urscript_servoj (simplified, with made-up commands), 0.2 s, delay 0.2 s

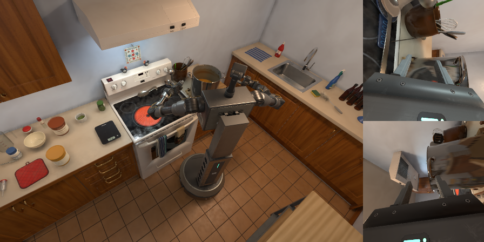R joints 13 63 -21 92 -8 52 -28, 543 -379 1177, 47 85 22, 12 18 -98, 60. L joints 34 44 -39 115 -28 -35 -51, 621 195 1095, 80 -46 -38, 6 -57 82, 60. Torso joints 866. Base. Camera -791 603 2302, 60 -20 -78, -22 -97 7
right: servoj([0.2353, 1.1035, -0.3745, 1.6017, -0.1458, 0.9110, -0.4898])
right: rq_move(116)
left: servoj([0.5871, 0.7696, -0.6834, 2.0036, -0.4897, -0.6192, -0.8845])
left: rq_move(117)
set_torso([0.866])
set_base([0.000, 0.000, 0.0000])

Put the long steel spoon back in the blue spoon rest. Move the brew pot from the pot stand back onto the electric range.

right: servoj([0.6313, 1.0738, -0.6521, 1.5629, -0.4494, 0.8036, -0.5693])
left: servoj([0.5516, 0.7323, -0.5715, 1.9269, -0.4278, -0.1525, -0.6710])
set_base([0.000, 0.000, 0.0004])
